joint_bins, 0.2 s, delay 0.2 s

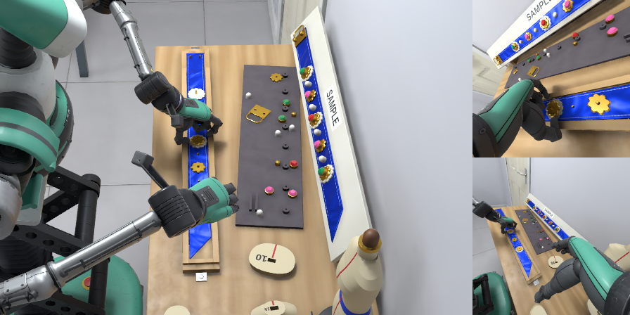R joints 74 97 -53 123 128 -61 -6, 391 -242 278, -21 37 -91, 80 60 6, 96, tips 15 -12 123, 21 106 124, 4 106 125, -13 107 122, -28 104 102. L joints 63 65 -86 136 21 -86 100, 401 201 21, 0 0 -100, -92 -38 0, 28, tips 16 -17 107, 17 -77 108, 6 -43 73, -10 -41 63, -22 -40 56. Torso joints 207. Base. Camera 394 -1116 1305, 6 70 -71, 100 -6 2

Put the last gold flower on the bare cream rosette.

128 128 128 128 128 128 128 255 128 128 128 128 128 128 128 128 128 128 128 128 128 128 128 130 129 130 131 131 126 127 74 128 128 128 128 128 128 128 128 128 128 128 128 128 127 129 128 128 128 128
